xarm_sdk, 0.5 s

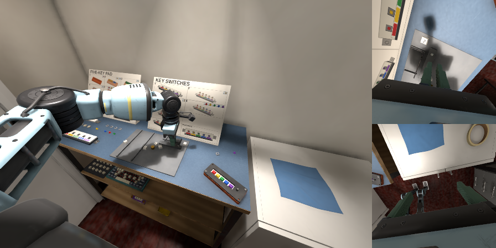R 415 -378 201, 0 0 -100, 0 -100 0, 110. L 572 216 54, 0 -1 -100, -98 -18 0, 12. Base. Camera 194 28 471, 76 25 -60, 32 -95 0
right.set_servo_cartesian([414.6, -377.5, 200.5, -180.0, 0.0, 0.0])
right.set_gripper_position(850)
left.set_servo_cartesian([572.2, 216.4, 54.2, 179.9, -0.4, -79.6])
left.set_gripper_position(94)
base.move(0.0, 0.0, 0.0)

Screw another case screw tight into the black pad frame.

right.set_servo_cartesian([414.6, -377.5, 200.4, -180.0, 0.0, 0.0])
left.set_servo_cartesian([586.3, 257.7, 40.1, 180.2, 0.0, -60.3])
base.move(-0.1, 0.1, 0.0)
